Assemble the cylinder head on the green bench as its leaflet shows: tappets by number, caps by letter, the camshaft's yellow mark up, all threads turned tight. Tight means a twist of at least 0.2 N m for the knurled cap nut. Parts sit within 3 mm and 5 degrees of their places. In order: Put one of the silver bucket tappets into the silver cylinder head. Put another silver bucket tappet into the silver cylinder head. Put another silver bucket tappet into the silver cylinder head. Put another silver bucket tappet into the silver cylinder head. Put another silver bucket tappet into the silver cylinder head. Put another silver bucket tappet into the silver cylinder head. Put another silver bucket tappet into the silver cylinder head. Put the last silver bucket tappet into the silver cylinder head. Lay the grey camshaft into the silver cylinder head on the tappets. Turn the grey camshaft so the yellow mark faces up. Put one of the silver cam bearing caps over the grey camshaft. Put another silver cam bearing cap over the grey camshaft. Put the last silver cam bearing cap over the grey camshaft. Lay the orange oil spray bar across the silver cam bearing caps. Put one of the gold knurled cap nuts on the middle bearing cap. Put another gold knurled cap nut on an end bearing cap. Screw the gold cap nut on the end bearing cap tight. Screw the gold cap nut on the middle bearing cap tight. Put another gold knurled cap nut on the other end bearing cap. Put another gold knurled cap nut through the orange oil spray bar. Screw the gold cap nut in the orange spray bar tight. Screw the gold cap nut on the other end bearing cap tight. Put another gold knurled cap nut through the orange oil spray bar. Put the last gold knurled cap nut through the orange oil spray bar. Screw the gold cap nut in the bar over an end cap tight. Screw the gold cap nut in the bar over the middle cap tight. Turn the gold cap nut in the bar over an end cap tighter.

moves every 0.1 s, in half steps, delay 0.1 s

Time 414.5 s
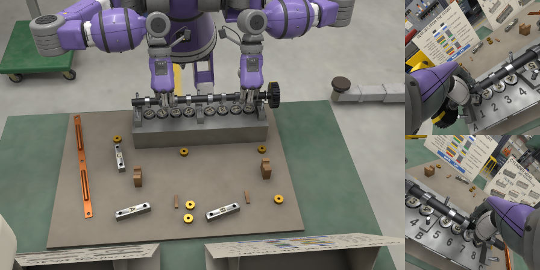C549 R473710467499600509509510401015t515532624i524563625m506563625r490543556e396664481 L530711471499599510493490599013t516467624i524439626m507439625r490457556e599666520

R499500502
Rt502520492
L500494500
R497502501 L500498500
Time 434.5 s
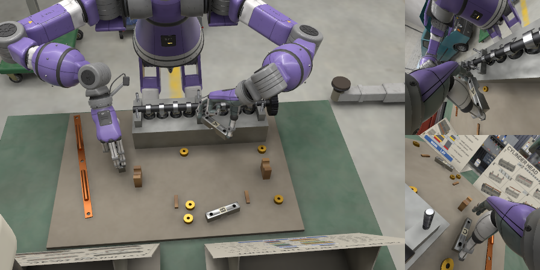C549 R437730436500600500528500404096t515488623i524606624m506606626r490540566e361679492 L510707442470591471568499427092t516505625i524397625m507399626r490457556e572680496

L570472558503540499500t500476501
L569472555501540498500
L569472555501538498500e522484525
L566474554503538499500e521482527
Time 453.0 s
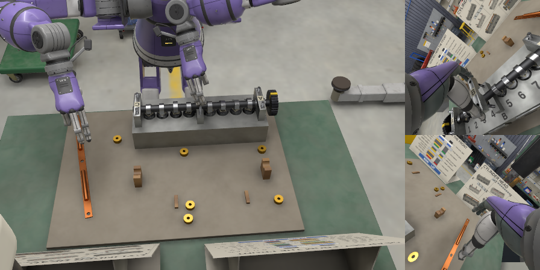C549 R420693429500600499533499405096t515488623i524606624m506607625r490540566e356658502 L496701469530595503492500600091t515506624i523400625m506400626r489457556e553633495

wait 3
L501502498
L502506496
L502516496
L501526498t502476503i498513503e495506491
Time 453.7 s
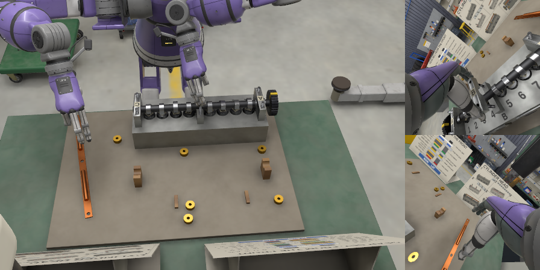C549 R420693429500600499533499405096t515488623i524606624m506607625r490540566e356658502 L496702469530595503492500600091t515507624i524400625m507400626r489457556e553633495

L500536500e492510488
L500540500
L500540500
L500532500t501482503i499511502m500507501
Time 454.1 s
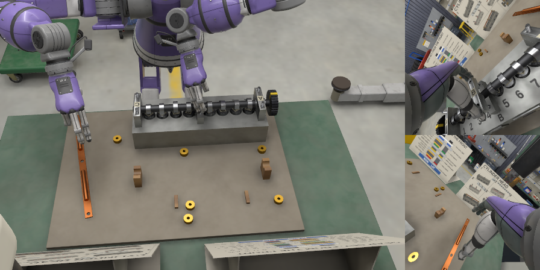C549 R420694429500600500533500405096t515488623i524606624m506607625r490540566e356658502 L497708469530595503492500600092t516506625i523399626m507400626r489457556e551636492

L500520500t500494501i500504501m500502500
Lt500501500i500499500m500499500
Lt500501500
Lt500501500i500499500m500498500
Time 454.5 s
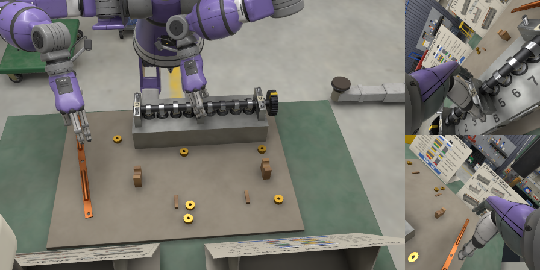C549 R420693429500600499533499405096t515488623i524606624m506607625r490540566e356658502 L496713469530595502492500600096t515509624i523397625m507399626r489457556e551638490

Lt501501500i500499500m500497500
Lt501502499i500498499m500496500
hold
hold
hold
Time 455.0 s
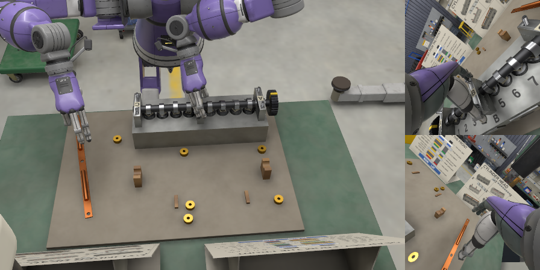C549 R420693429500600499533499405096t515488623i524606624m506607625r490540566e356658502 L496713468530595502492500600096t516511623i523397625m507395626r489457556e551638490

Li500497499
hold
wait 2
Lt499500500i500499500r500501503
Lr500501505
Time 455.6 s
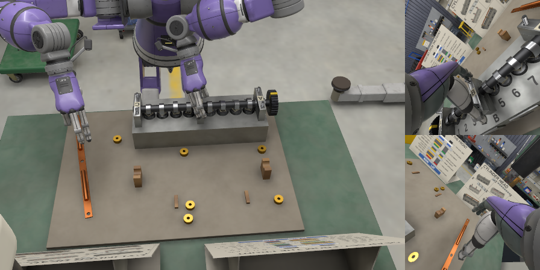C549 R420693429500600499533499405096t515488623i524606624m506607625r490540566e356658502 L497713469530595503492500600096t516512623i523395625m507395626r489457556e551638490

Lt499501500i501500500m500499500r500501505
Li501500500r501501505
Lr501501505
Lr501501504
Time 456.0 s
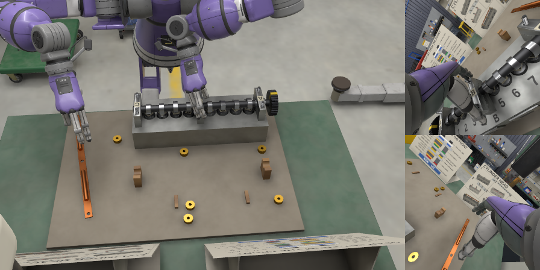C549 R420693429500600499533499405096t515488623i524606624m506607625r490540566e356658502 L496713469530595503492500600096t515513623i524395624m507394626r490458562e551638490

L500496500
L500478500
L506458496499500502500
L532448477499506508500
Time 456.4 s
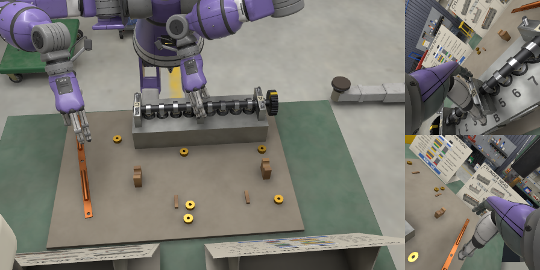C549 R420693429500600499533499405096t515488623i524606624m506607625r490540566e356658502 L496711468530595503492500600096t515513623i524395624m507394626r490459565e551638491

L559450456499512513500e600510567
L582460440499514517500e617532581
L591470433498516519500e609552584
L595476431500516520500e596564580
